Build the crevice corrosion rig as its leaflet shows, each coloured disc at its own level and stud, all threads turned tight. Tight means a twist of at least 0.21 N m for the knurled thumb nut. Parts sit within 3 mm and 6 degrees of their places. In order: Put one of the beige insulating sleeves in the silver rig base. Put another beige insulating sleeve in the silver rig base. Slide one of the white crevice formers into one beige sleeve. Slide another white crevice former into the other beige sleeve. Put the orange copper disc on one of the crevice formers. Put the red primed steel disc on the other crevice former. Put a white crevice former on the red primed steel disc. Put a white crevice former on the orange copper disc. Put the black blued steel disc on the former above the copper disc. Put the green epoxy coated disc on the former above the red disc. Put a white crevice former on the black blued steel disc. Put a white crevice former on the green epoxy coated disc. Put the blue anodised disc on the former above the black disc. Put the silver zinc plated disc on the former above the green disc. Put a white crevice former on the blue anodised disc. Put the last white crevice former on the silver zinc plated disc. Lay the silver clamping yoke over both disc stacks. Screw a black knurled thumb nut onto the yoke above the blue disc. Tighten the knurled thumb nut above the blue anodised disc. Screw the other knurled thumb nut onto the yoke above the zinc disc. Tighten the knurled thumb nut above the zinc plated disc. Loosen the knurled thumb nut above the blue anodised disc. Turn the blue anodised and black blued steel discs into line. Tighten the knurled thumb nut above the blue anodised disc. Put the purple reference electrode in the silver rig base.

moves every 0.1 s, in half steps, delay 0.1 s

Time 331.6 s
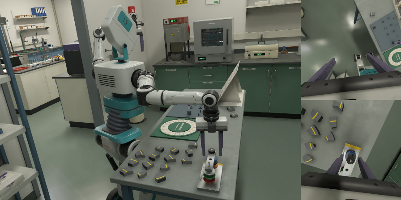C519 R551652484501600500598499482060e483587517 L464564749500600500572500431128e399522721

R500494500
hold
hold
R500500500500500500491
hold
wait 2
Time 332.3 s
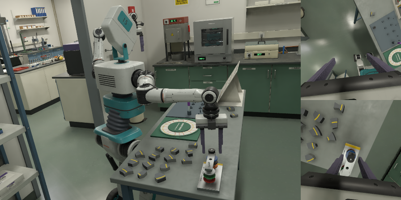C519 R551650484500600500598500482060e483585517 L465564749500600500572500431128e399522721

R501500498499500502491
hold
R500500500500500500491
hold
R500500500500500500491
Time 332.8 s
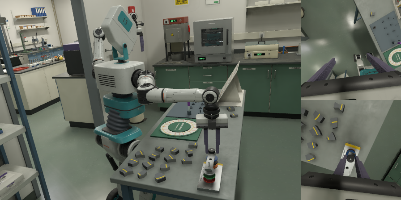C519 R551650484500600500598500482033e484585517 L465564749500600500572500431128e399522721

hold
R502500501500500500491
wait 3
R502500501501548498500
R502502501501594498500e498508499
R502502501501594498500
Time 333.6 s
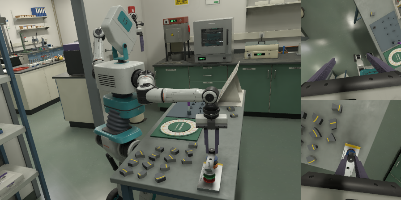C519 R551650484500600500594500467028e484585517 L464564749500600500572500431128e399522721

R502500501501576498500
R503500499501566498500
R503500499501564498500
R503500499499566497500e498502499
R503500499498566499500
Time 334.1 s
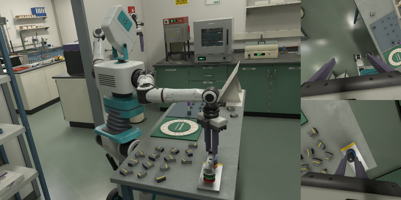C519 R551650484500600500541500409028e484585517 L464564749500600500572500431128e399522721

R503500499498564499500
R503500499499564497500e501504498
R503500499499566497500
R503500497498566499500
R503500497498566499500
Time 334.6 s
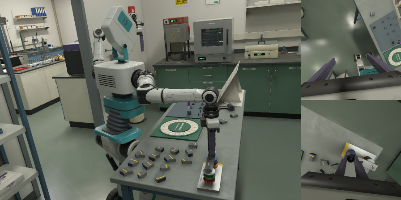C519 R551650484500600500479500402028e484585517 L464564749500600500572500431128e400523721

R503500497498562499500e500504500
R503500497498546499500
R503500497498530499500
R503500497498524499500
R503500497498522499500
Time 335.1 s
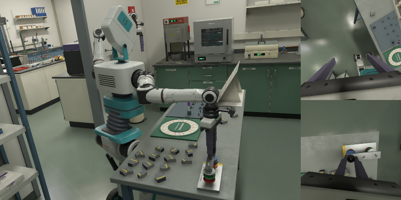C519 R551650485500600501441500419028e484586517 L464564749500600500572500431128e400523721

R503500497498522499500
R503500497498524499500
R503500497498540499500
R503500497498554499500
R503500497498546499500e500502500
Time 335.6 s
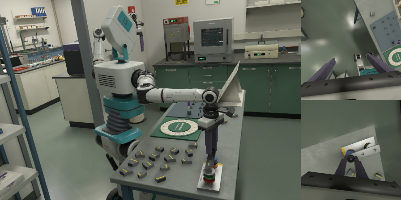C519 R551650485500600501422500438028e484585517 L464564749500600500572500431128e400523721

R501500496498530499500
R501500496498522499500
R501500496498522499500
R501500496498522499500
R501500496498524499500
